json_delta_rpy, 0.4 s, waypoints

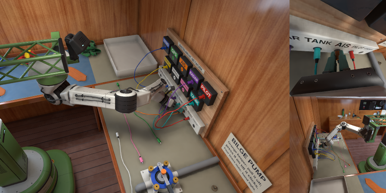R 1005 -131 895, 73 -40 -55, 0 -81 59, 14. Base. Camera 453 -827 1865, 28 64 -71, 94 -34 5

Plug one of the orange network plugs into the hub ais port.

{"arm": {"position": {"x": 10.1, "y": 0.1, "z": 0.2}, "rotation": {"roll": 0.0, "pitch": -0.2, "yaw": 0.1}, "grip": 0.00}, "base": {"forward": 0.2, "left": 0.0, "turn_left": 0.0}}
